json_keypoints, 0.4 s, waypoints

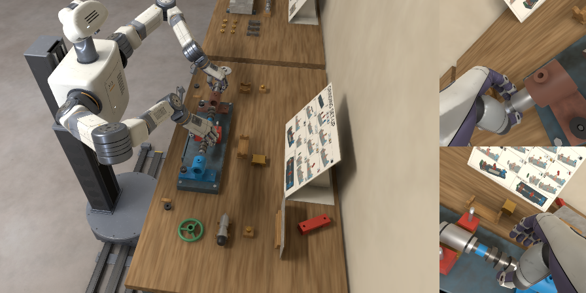R 489 -95 148, 0 16 -99, 100 -1 0, 61, tips 15 9 124, 21 84 125, 4 85 125, -13 84 122, -27 87 109. L 489 273 97, 0 5 -100, -100 -2 0, 20, tips 14 -33 123, 23 -67 126, 5 -69 124, -10 -43 56, -22 -42 51. Base. Camera 691 -1041 1145, -10 67 -74, 99 14 0
{"right": {"points": [489.0, -114.6, 266.5, 448.8, -95.0, 148.0, 529.6, -95.7, 148.1], "thumb": [15.1, 8.8, 124.2], "index": [21.2, 84.5, 125.3], "middle": [4.3, 84.7, 124.8], "ring": [-12.8, 84.4, 122.0], "little": [-27.1, 86.6, 109.3]}, "left": {"points": [489.4, 266.5, 216.6, 468.9, 272.2, 96.8, 509.2, 272.9, 96.7], "thumb": [13.8, -32.8, 123.5], "index": [22.8, -67.3, 125.6], "middle": [5.4, -69.0, 124.4], "ring": [-10.5, -43.1, 55.7], "little": [-22.0, -41.6, 50.9]}, "base": [0.0, 0.0, 0.000]}

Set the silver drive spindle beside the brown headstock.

{"right": {"points": [488.8, -114.2, 266.3, 447.9, -95.1, 147.9, 529.2, -95.3, 147.7], "thumb": [15.2, 8.0, 124.1], "index": [21.2, 85.2, 124.9], "middle": [4.4, 84.5, 124.7], "ring": [-12.7, 84.6, 122.0], "little": [-27.1, 86.7, 109.2]}, "left": {"points": [488.6, 256.6, 218.6, 475.8, 262.2, 98.7, 501.2, 262.5, 98.7], "thumb": [20.2, -68.1, 106.3], "index": [21.0, -42.4, 116.5], "middle": [5.3, -58.5, 120.0], "ring": [-10.2, -42.6, 55.7], "little": [-21.4, -41.1, 51.4]}, "base": [-0.1, -0.4, 0.000]}
